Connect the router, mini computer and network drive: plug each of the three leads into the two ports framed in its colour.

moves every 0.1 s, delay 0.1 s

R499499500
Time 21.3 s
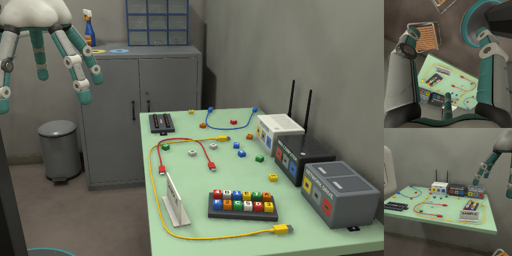C523 R439539376500600500522500597158t500410647i585472647m553573647r447573647l415472647e387407429

B503502500
B512506500
B524512500
B535517500
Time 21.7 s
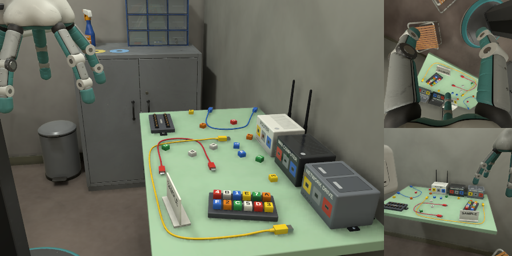C523 R441538376500600500522500597158t500410647i585472647m553573647r447573647l415472647e389407430

B541521500
B543522500
B540520500
B534517500
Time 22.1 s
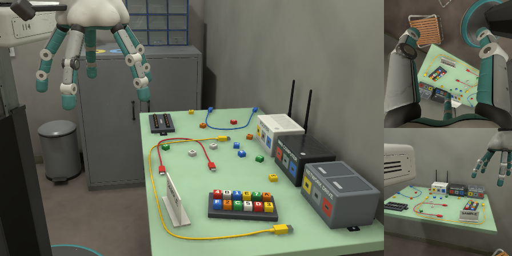C523 R462539381500600500522500597158t500410647i585472647m553573647r447573647l415472647e407407434

B525513500
B514507500
hold
hold
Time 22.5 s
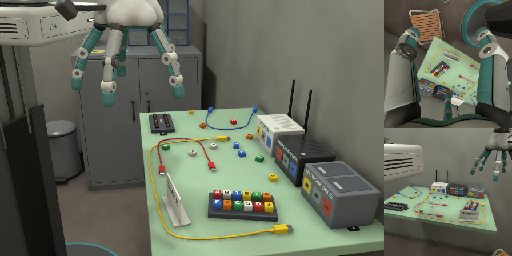C523 R472539384499600500522500597158t500410647i585472647m553573647r447573647l415472647e419407438

hold
R501500500
hold
hold
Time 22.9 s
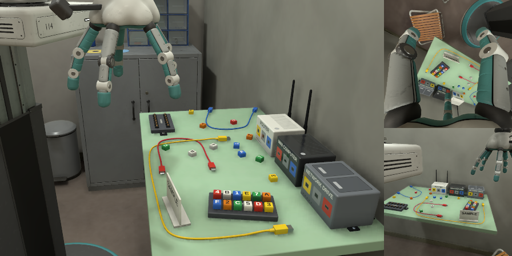C523 R471539383500600500523500597158t500410647i585472647m553573647r447573647l415472647e419407437

hold
hold
R500501503500502500500t500502500i498501500m499499500r501499500l502501500
R502503507500505500500t500505500i495502500m497496500r503496500l505502500
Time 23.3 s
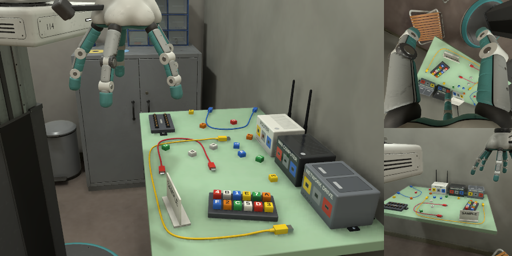C523 R472539384500600500523500597158t500410647i585472647m553573647r447573647l415472647e419407437

R504506513500508501500t500508500i492503500m495493500r505493500l508503500
R506508518501511501500t500510500i491503500m494492500r506492500l509503500
R508510522501514501500t500510500i491503500m494492500r506492500l509503500
R509511525500515501500t500507500i490503500m494492500r506492500l510503500
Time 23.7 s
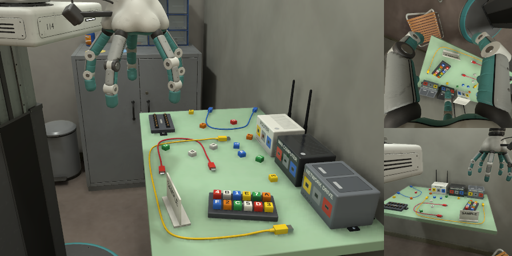C523 R474542390499600501536500593143t500420647i576476647m547564647r453564647l424476647e421408438

R510512526500516501500t500506500i490503500m494491500r506491500l510503500
R510512526500516501500t500505500i490503500m494491500r506491500l510503500
R509513526500516501500t500506500i490503500m494491500r506491500l510503500
R509513527500516501500t500507500i490503500m494491500r506491500l510503500
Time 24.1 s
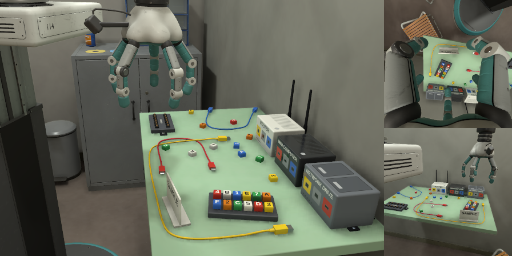C523 R479548401497600501558501582120t500429647i564479647m539554647r461554647l436479647e425409440

R510513527500516501500t500508500i489503500m493491500r507491500l511503500
R510512526499516501500t500508500i489504500m493491500r507491500l511504500
R510512526499516501500t500508500i489504500m493491500r507491500l511504500
R510512527499516501500t500508500i489504500m493491500r507491500l511504500
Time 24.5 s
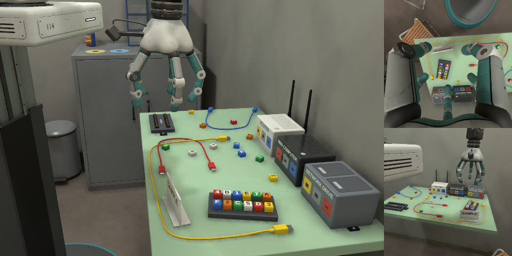C523 R483554413495600501576504565097t500438647i551483647m532544647r468544647l449483647e431410442

R510513527499516501500t500508500i489504500m493490500r507490500l511504500
R509513526499516500500t500509500i489504500m493490500r507490500l511504500
R509512526499516500500t500510500i489504500m493490500r507490500l511504500
R509513526499516500500t500511500i489503500m493491500r507491500l511503500
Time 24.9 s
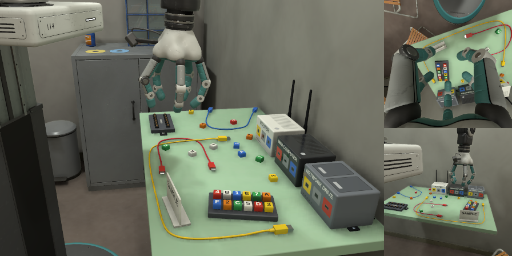C523 R488559424494600500589506545071t500449647i539488647m524532647r476532647l461488647e437413446

R510513526499516500500t500511499i494502499m496495499r504495499l506502499
R510513526499516499500t500512499i495501499m497496499r503496499l505501499
R510512526499516499500t500512500
R509512526499516499500t500501500i497501499m498497499r502497499l504501499
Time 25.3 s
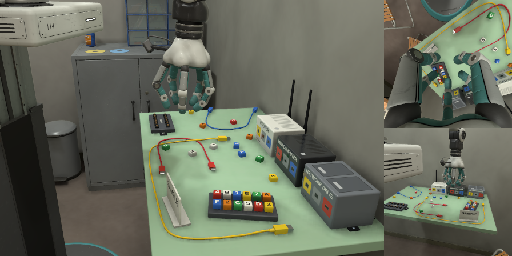C523 R493566436493600499597506522050t500463646i530490646m518525646r482525646l470490646e444416450

R510512526498516499500t500503498i490503497m494492497r506492497l510503497
R510513526498516499500t500502500i499500500m500500501r500500501l500500501
R510513526499516498500t500503500i499500500m499499500r501499500l501500500
R510513526499516498500t500507498i495502497m496495497r504495497l506502497
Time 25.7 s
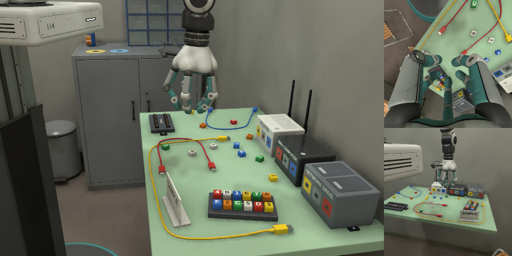C523 R498571448494600498600506498041t500467646i525492645m516522646r484522646l475492646e450420455

R509512525499517498500t500500501i503499501m502502500r498502500l497499500
R509512525500517498500t500501501
R509512526500517497500
R509513526500517497500
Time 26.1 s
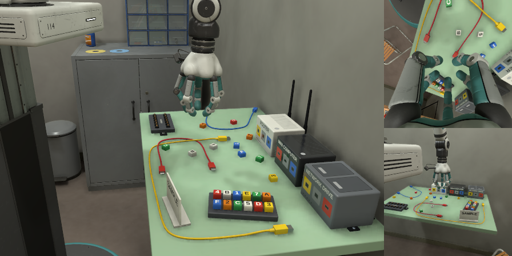C523 R502577459496600497596503473042t500469647i527491646m517523645r483523645l473491645e455424461

R510513526500517497500m501501501r499501501l499500501
R510512525500517497500
R509512525500517497500
R509512526501517497500
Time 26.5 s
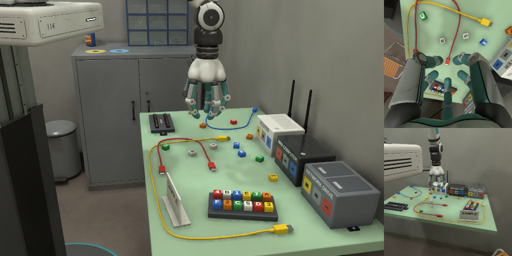C523 R507583471500600497586499449044t500470647i529491646m518524647r482524647l471491647e460429468

R510512526501518497500
R509513525501518497500
R509513525501518496500
R509512526502518496500
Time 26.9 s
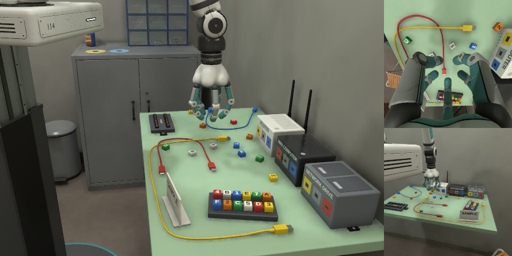C523 R512589483503600497569496428044t500470647i529491646m518524647r482524647l471491647e464435475

R510512526503518496500
R510512525503518496500
R509512524503519497500
R508513522503520497500
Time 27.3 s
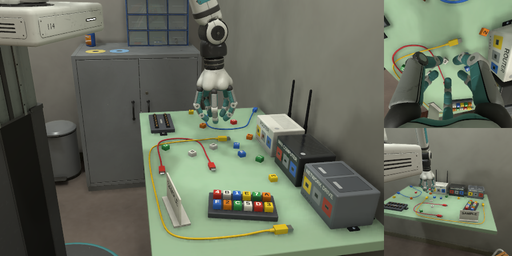C523 R516595494508600499547496412044t500470647i529491646m518524647r482524647l471491647e466441482

R506514517503520497500
R503515512504521498500
R502515506504522498500
R501515503503523499500
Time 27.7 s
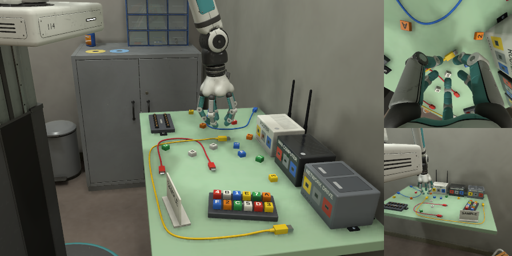C523 R519602501511599501516499401044t500470647i529491646m518524647r482524647l471491647e469447487

R499514501503520499500
R499511500503516499500
R499507499502511500500
R499504499501507500500
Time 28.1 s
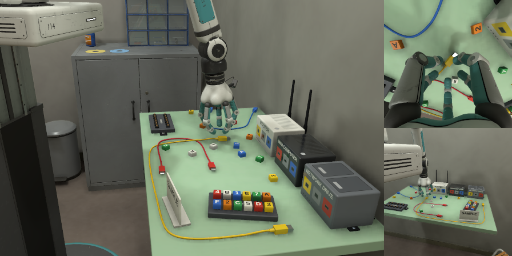C523 R520608502512599502489503401044t500470647i529491646m518524647r482524647l471491647e471452488

R498502499500504500500
hold
R499499500
hold
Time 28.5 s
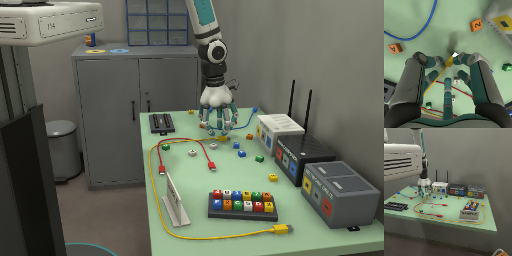C523 R519609502512599501484503401044t500470647i529491646m518524647r482524647l471491647e472454488

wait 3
R499498499
R498498499
hold
hold
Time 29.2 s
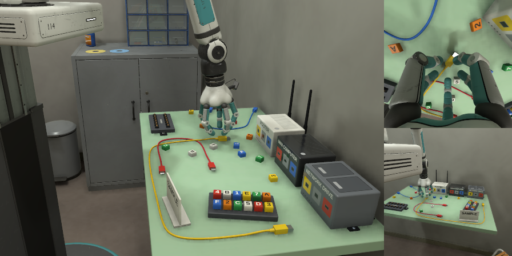C523 R519609502512599501484503401044t500470647i529491646m518524647r482524647l471491647e471453488

hold
R499501499
R499504499
R500509499
R500511499501500499500
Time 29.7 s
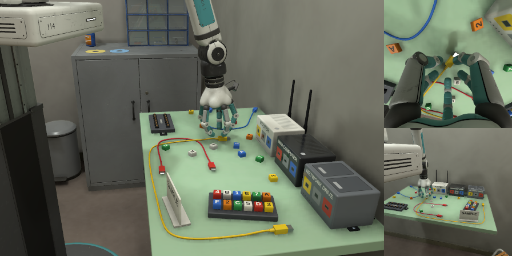C523 R519610502512599501484503401044t500470647i529491646m518524647r482524647l471491647e472454488

R499511499
R499508499
R499505499
R499502499t500502500m499499500r501499500l502500500
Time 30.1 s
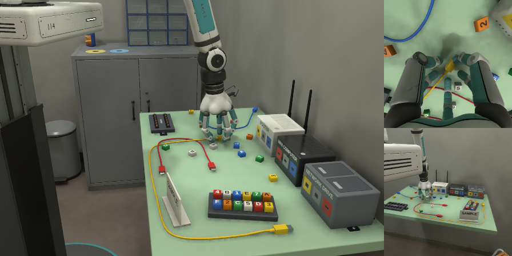C523 R520615502513599502484504401044t500470647i529491646m518524647r482524647l471491647e473458489

R498502499t500505500i501500501m497496500r503496500l505502500
R498502499500500500500t500509500m495493500r505493500l508503500
R498501499500500499500t500510500m493491500r507491500l510503500
Rt500511500m493491500r507491500l511503500
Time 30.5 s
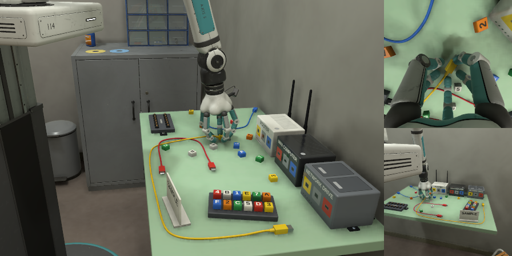C523 R520615502514599502484504401033t500477647i529490646m515520647r485520647l476493647e474459489

R498502499500500499500t500501499i496501499m498498498r502498498l503501498
Rt500500497i493503497m498498496r502498496l503501496
R497501499500500499500
R496501499500500499500t500506499i488504498m496494498r504494498l507502498
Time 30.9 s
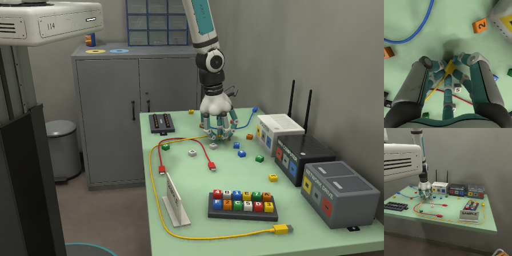C523 R520615502516599502484505401020t500482645i527491645m510514644r490515644l483495644e473459489

R497501499500500499500t500506500l506502499
R497501499500500499500
R496502499500500498500t500503499i490503497m497496498r503495498l506502498
R497502499500500498500t500504498i489504496m497495497r504494497l507503497
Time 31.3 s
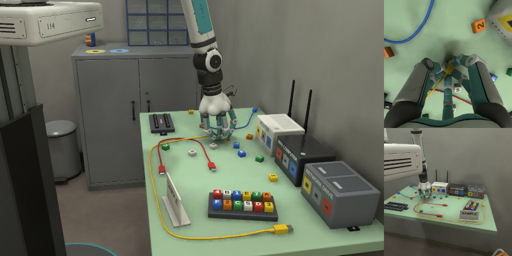C523 R520615502519598503484506401014t500485645i525492646m509512645r491513645l485495645e473458489

Rt500505497i488504495m496494496r505493496l508503496
R497502499500500500500t500506497i487505495m495493496r506492495l509504495
Ri486505494m495492495r506491494l510504494
Rt500507496i486505494m494491494r507490494l511504494
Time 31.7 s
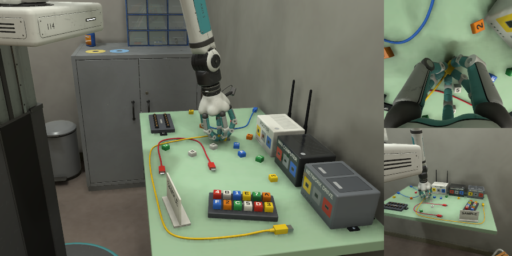C523 R520615502521598503485507401013t500486645i523493646m508512645r491513645l486495645e473458489

R496502499t500508496i485505493m493490493r508489493l512505493
R496500499t500509495i484505492m493489492r508488492l513505492
R496496499i483506492m492488492l514505492
R494489499500499500500t500509494i483506491r509487491
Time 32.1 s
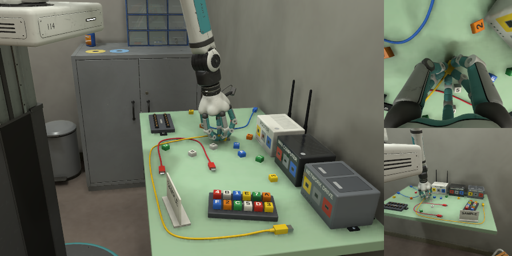C523 R520615502521598503484507401012t500486645i522492646m508512644r492512645l486495645e473458489

R491481498500498499500t500506497i488504494m495492495r505492495l509504495
R485474496500497499500
R478470493501497500500
R473468490501497500500
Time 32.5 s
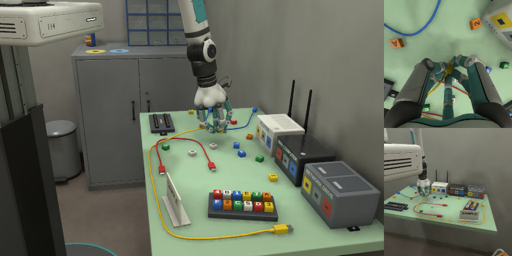C523 R516606501521598504488507401013t500486645i522492646m508512645r492512645l487495645e470450488

R471468489501496500500
R478476490t500508496i486505493m493491494r506490494l511504494
R487485492t500509495i484506492m492489493r507488493l512505493
R491489493500500499500t500508496i486505493m493491494r506490494l511504494
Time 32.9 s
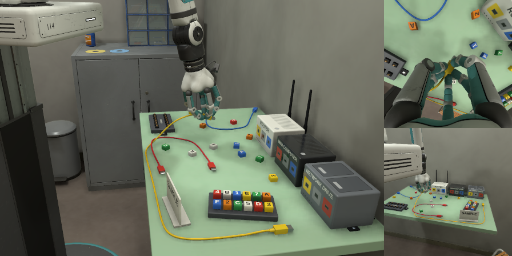C523 R506594496521598506492508401013t500486645i522492646m508512645r492512645l487495645e463437484

R492489493t500506497i487505494m494492495r505491495l509504495
R492488493500500499500
R492488493500500499500t500507496
R492482488501501498500
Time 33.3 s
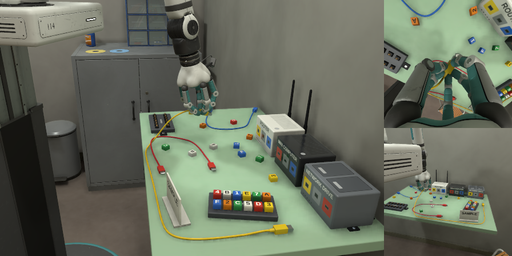C523 R503589494522597507492509401013t500486646i522492647m508512645r492512645l486495645e460432482

R491471480501501496500
R493463473502502494500
R497461469502504493500
R502463468502504492500
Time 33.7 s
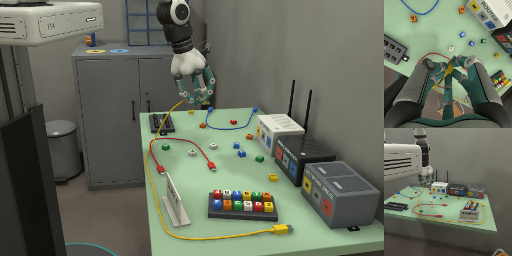C523 R501576485529595509490512401013t500486645i522492647m508512645r492512645l486495645e452422475

R507464467501504491500t500508495i485505492m493490493r507489493l511505493
R511466466501505491500t500507497i487505494m494491495r506491495l510504495
R514467465501505491500
R516469464500505491500
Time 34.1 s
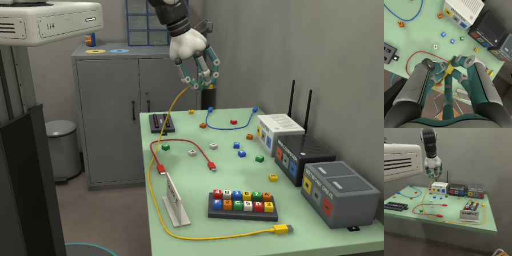C523 R505561470541591509485516402013t500486646i522492647m508512645r492512645l486495645e440412465

R519471464499505490500t500508496m494491494r506490494
R521474463499504490500
R523476463499504491500
R525480462499504492500
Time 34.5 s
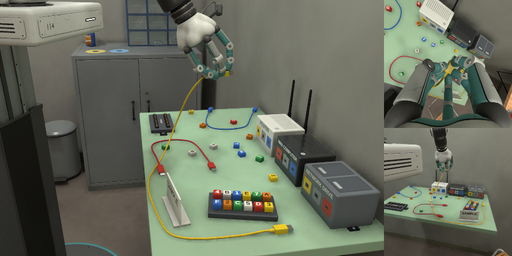C523 R515550455554584505482518403013t500486646i522492647m508512646r492512645l486495645e432408459

R526483462498503492500
R527487462498502492500
R528492462498502493500
R529500462498502494500
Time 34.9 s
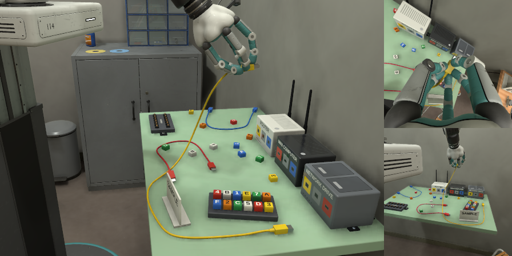C523 R527543439564577501480518404013t500486646i522492647m508512646r492512645l486495645e433409454

R529506464498501495500
R526514467499500496500t500509495i485505492m492489493r507489493l512505493
R523522470499499497500t500510494i483506491m491488491r508487491l514505492
R519530474t500511493i481507489m490486490r509486490l516506490
